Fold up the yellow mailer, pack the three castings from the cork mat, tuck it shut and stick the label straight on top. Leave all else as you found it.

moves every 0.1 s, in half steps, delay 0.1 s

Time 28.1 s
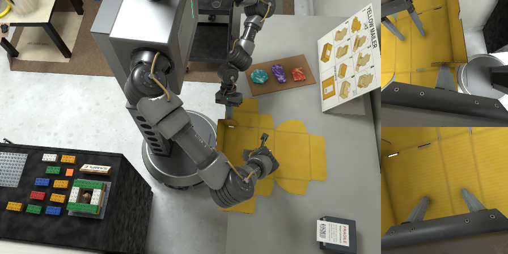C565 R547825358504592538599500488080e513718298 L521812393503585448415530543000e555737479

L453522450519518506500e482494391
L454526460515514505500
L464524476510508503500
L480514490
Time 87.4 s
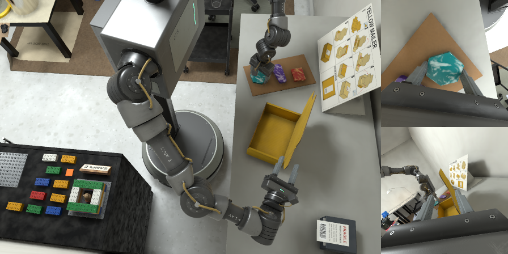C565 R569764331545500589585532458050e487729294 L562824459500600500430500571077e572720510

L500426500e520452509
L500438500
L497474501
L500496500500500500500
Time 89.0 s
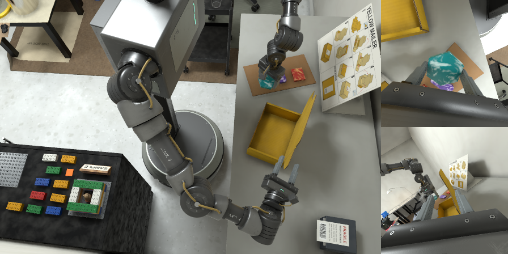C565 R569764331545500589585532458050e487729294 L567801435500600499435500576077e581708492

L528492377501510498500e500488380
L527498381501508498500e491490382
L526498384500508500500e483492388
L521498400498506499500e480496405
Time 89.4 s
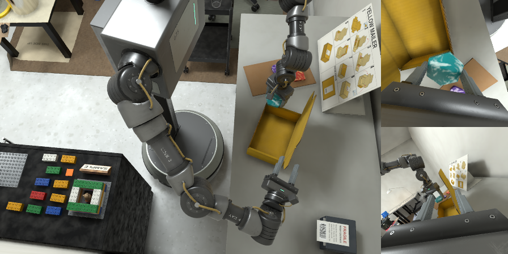C565 R569764331545500589585532458050e487729294 L573800411500600501440499580077e581707468

L518500417498506499500e480496424
L514504443
L511506459
L507512471
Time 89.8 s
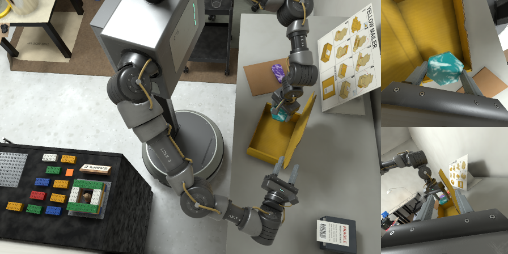C565 R569764331545500589585532458050e487729294 L576800396500600500443500582077e576706451

L506524475
L505552485
L502578494
L498592499
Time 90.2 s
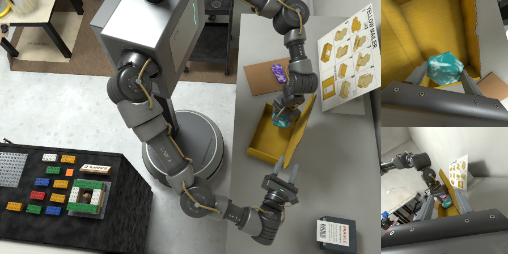C565 R569764331545500589585532458050e487729294 L577808391500600500443500582077e573709445

L499590502
L499568502
L499542502499500497512
L502516501
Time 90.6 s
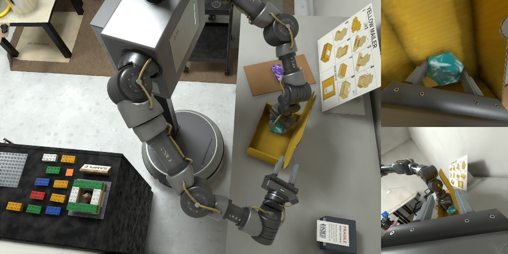C565 R569764331545500589585532458050e487729294 L577824391500600500443500582077e566720441

hold
hold
L500500500
hold
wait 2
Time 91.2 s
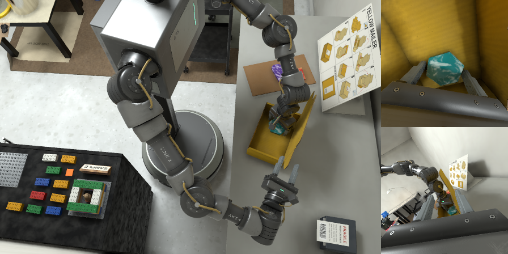C565 R569764331545500589585532458050e487729294 L577825391501600500443501582089e565721440

L500472500
L500442500
L502408501
L500396506501496503490e542434528
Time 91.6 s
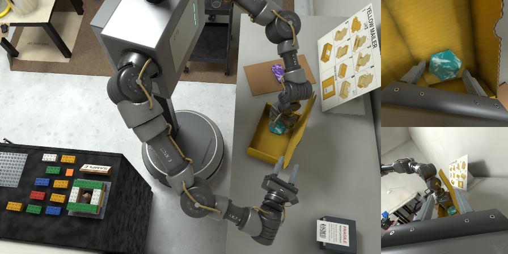C565 R569764331545500589585532458050e487729294 L577815391501600500443501582089e569715444

L505410537501480503500e544446552
L508444574500464500487e542472585
L512474607500448500500e538496613
L515494620499442502500e529506622
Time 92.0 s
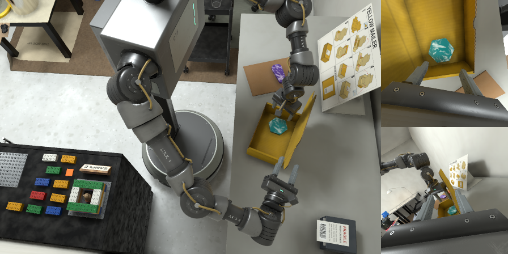C565 R569764331545500589585532458050e487729294 L578802400501600500430501572076e576708453

L515512624499440502500
L515524620500440500500
L513524619502440501500
L513518619501440503500
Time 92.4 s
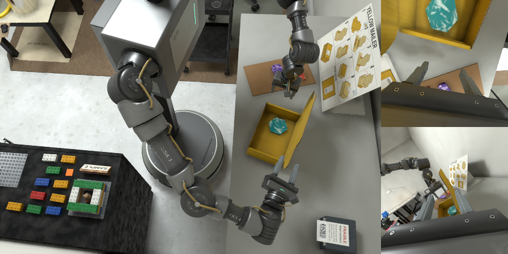C565 R569764331545500589585532458050e487729294 L582805425501600500407501537076e580711477

L515514624500438500500
L516512622500438500500
L513512624500440500500e476496610
L514508616500444500500e474490601
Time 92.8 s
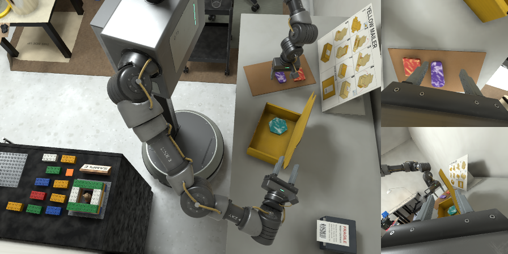C565 R569764331545500589585532458050e487729294 L585808449500600500400500495076e578713501

L508506576500462500500
L503502530
hold
hold
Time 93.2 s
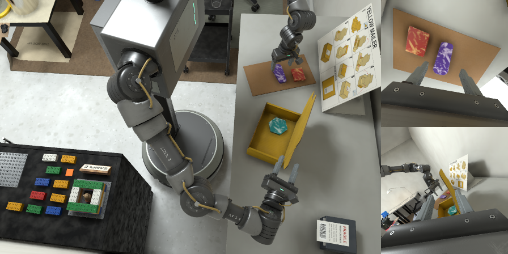C565 R569763331545500589585532458050e487729294 L586809462500600500404500473076e574712515

hold
hold
L501528503
L503554503500502500497
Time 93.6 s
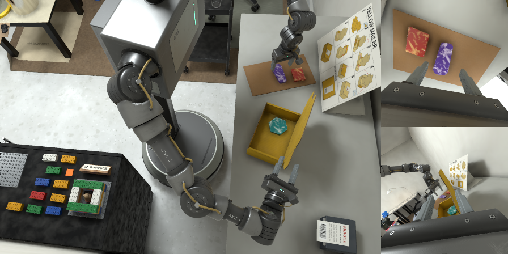C565 R569764331545500589585532458050e487729294 L586809462500600500404500473076e574712515

L501566503
L504558501500502500500
L501544503500502500494
L499532502500502500474
